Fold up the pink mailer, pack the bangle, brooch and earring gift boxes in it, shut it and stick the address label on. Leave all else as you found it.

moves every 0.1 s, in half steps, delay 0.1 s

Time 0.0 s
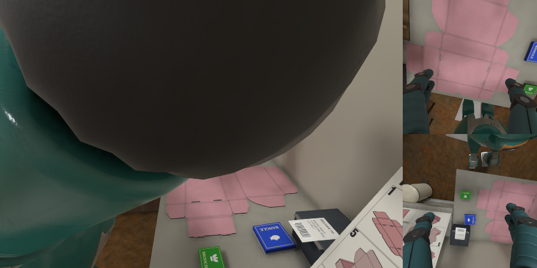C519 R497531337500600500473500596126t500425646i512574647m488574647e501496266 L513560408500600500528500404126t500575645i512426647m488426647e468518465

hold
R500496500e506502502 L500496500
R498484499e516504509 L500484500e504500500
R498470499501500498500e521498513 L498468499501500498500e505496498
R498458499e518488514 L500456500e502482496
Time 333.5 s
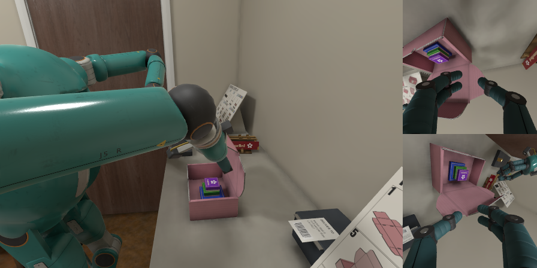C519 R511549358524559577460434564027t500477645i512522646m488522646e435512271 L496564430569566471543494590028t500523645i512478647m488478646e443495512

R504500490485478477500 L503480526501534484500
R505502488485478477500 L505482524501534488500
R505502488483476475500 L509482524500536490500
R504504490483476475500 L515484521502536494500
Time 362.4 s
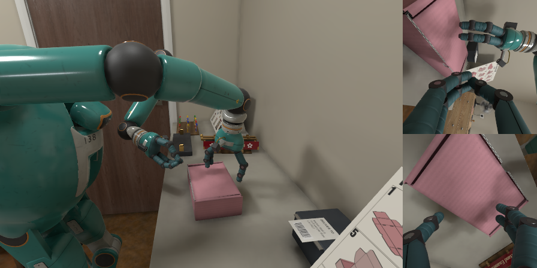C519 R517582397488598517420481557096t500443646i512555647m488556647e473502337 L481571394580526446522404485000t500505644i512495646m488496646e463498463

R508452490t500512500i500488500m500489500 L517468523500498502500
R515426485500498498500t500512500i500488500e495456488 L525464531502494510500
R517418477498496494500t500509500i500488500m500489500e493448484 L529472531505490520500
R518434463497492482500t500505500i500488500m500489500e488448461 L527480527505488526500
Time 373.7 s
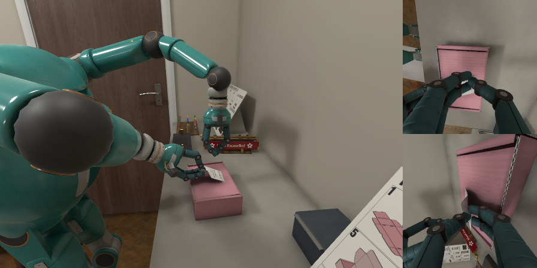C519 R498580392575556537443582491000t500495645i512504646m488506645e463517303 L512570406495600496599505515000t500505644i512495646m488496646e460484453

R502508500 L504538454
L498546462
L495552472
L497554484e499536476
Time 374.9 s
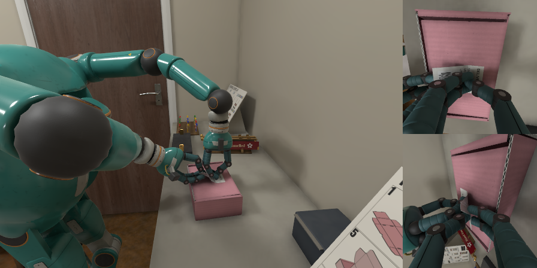C519 R498582392574556537443582491000t500495645i512503646m488506646e463518303 L512584395496600496599505516000t500499642i512498643m488499644e461499440

Lm500518491
Rt500520488i500482490m500485492
Rt500507497i500494497m500495498
Rt500499500i500501500m500501500
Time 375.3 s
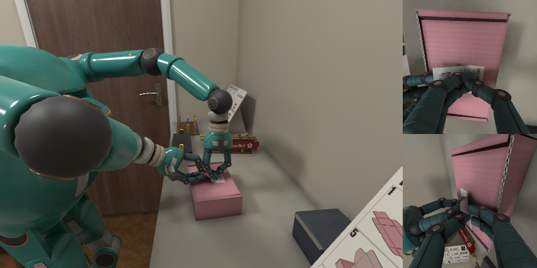C519 R498582392574556537443582491000t500495645i512503646m488507646e463518303 L512584395496600496599505516000t500499641i512498643m488499643e461499440

Rt500498500i500502500m500502500
Rt500497500i500503500m500503500
Rt500496500i500504500m500503500
Rt500490500i500510500m500508500
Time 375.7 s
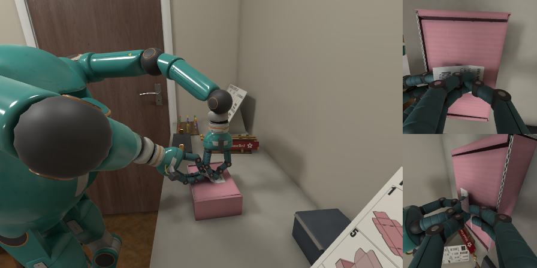C519 R497582392574556537443582491000t500493645i512507647m488510646e463518303 L512584395496600496599505516000t500499641i512499643m488499643e461499440

Rt500488501i500511500m500509500
Rt500487501i500510499m500509500
Rt500488502i500507499m500505500
Rt500488502i500507499m500499500
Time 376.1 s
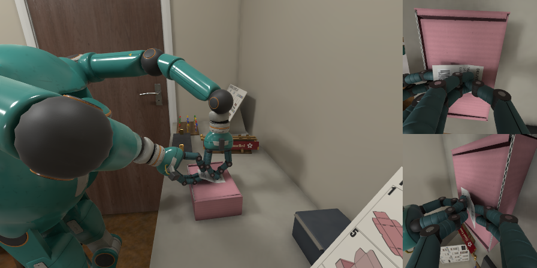C519 R498581392575555537443582491012t500488643i512514646m488519646e463518303 L512584395495600496599505516000t500499641i512499643m488500644e461499440

Rt500488503i500507500
Rt500488503m500497500
hold
Rt500489503m500498500
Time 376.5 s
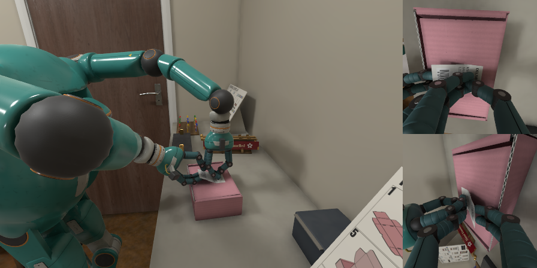C519 R497581393574556537443582491014t500484644i512514645m488517646e463518303 L513584395495600496598505517000t500499641i512499643m488502643e461499440

Rt500489504i500508502
R498500498t500489504
R492498498t500489504
R490498498
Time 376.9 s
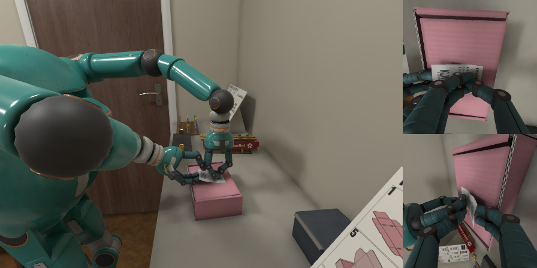C519 R497581392575556537444582491016t500482645i512516646m488516646e463518303 L513584395495600496598505517000t500499641i512499643m488502643e461499440

R488500495t500491503i500506501
R484500495
R480498493t500493502i500505500
R476498493t500495502
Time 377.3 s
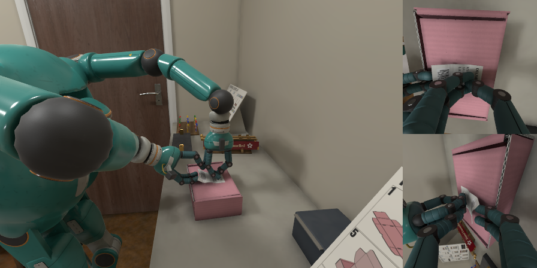C519 R495581392575555537444582491020t500479647i512517648m488516646e463519303 L512584395495600496599505516000t500499641i512499643m488502643e461499440

R472500493t500496501
R468500494t500499500i500502498 Li500517492
R464498492t500503499i500500498e502498500
R473494485t500506498i500497499
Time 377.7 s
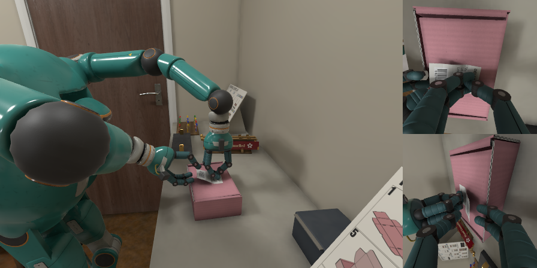C519 R490580391575555537443582491025t500476648i512520647m488516646e463520302 L512584395496600496599505516000t500499641i512500642m488502643e461499440

R481494481t500506498i500496499 L500522506
R491498486i500496500 L500514506
Rt500503499i500497500 L500504506
L504500506
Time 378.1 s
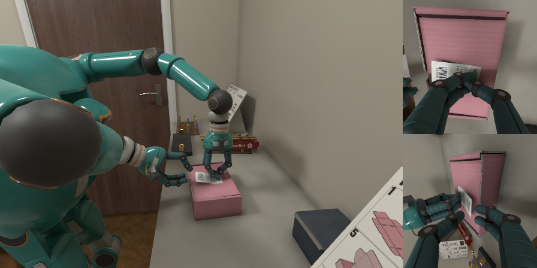C519 R486579388575556537443582491017t500482646i512517647m488516646e462518300 L512584395496600496599505516000t500499641i512500643m488502643e461498440

L508498506
L510498504
L508498502
L506494500
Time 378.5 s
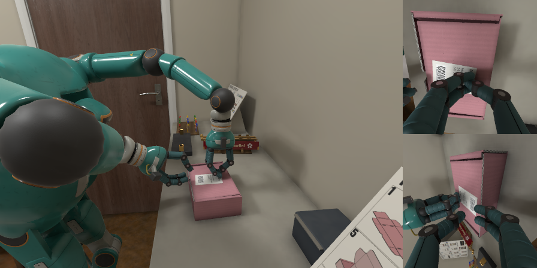C519 R487579388575555537443582491015t500483645i512516647m488516646e462518300 L514583396496600496599505516000t500499641i512500644m488502643e461499441

L504488500
L502492500
Lt500482489i500515492m500514493
L498504500t500488492i500510495m500509495
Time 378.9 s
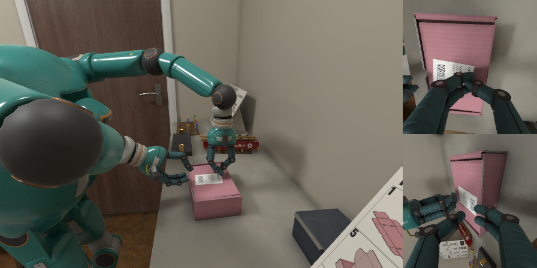C519 R486579388575555537443582491015t500483645i512516647m488516646e462518300 L515581396496600496599505516000t500499641i512500644m488502643e461498440

Lt500494496i500505498m500504498
Lt500500499i500501500m500499500
Lt500505502i500496502m500495502
R498502500 Li500496502m500495502
R498504500 L498504500t500504501
Lt500504501i500497501
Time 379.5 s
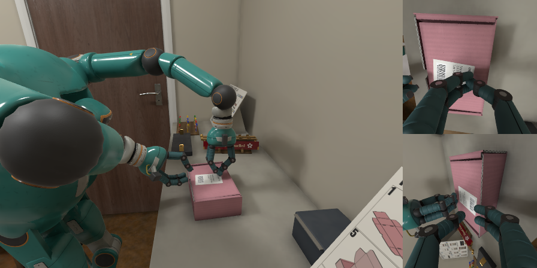C519 R486579388575556537443582491015t500483645i512516647m488516646e462518300 L515581396496600496599505516000t500502642i512498645m488499645e461498440

Li500497501m500496502
Lt500505501
Li500496501m500495502
R504500494502496502500
R511496483504492506500
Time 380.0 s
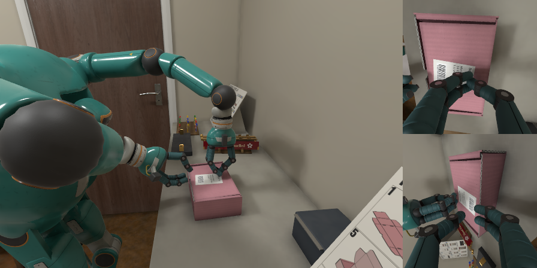C519 R486579388574556537443582491015t500483645i512516647m488516646e462519300 L515581396496600496599505516000t500503642i512497645m488499645e461498441

R518490467510486510500 L500502500
R522488455513480515500 Lt500504501i500498501m500495502
R532488451513480519500
R546492458511482523500 Lt500491495i500509496m500507496
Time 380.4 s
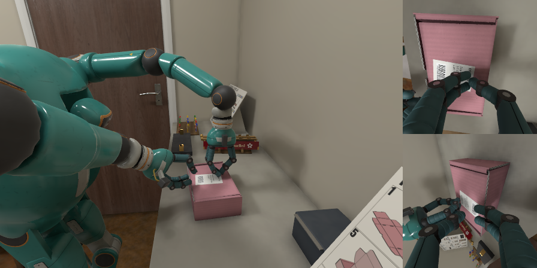C519 R490577381564559549437577490015t500483645i512516647m488516646e454510288 L515582396496600496599505516000t500507643i512494646m488494647e461498441

R553504473507488522500 Lt500479489i500517491m500517491
R551520486503494518500 Lt500475485i500521488m500521488
R538530496499498512500 L498510500t500483490i500514492m500514492
R518534499500500506500 L494524500t500492496i500508496m500508496
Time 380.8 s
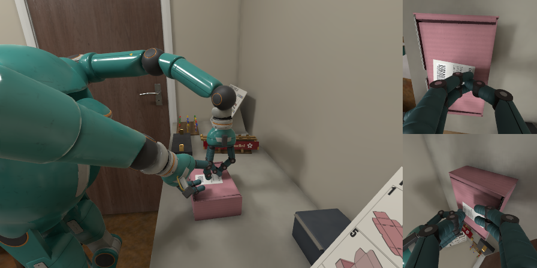C519 R501579376552565556428568488015t500483645i512516647m488516646e449500283 L515582396496600496599505516000t500499640i512499644m488499644e461499440

R502526500 L486526497t500499499i500503499m500503499
R498512500 L476514495t500505502i500498501m500498501
L466512494t500507503i500495503m500495503e500476508
Ri500505501 L462512494
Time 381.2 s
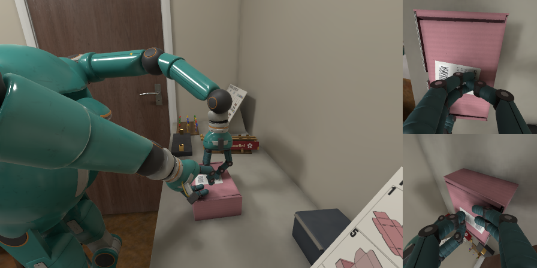C519 R502583376551566556427567488013t500483645i512511645m488516646e451502285 L511584395497600496599504516000t500502641i512499643m488499644e461498442

Ri500507502 L460512494t500505502i500494503m500494503
Ri500508502 L458512494
L460512496
Ri500510503 L466510496
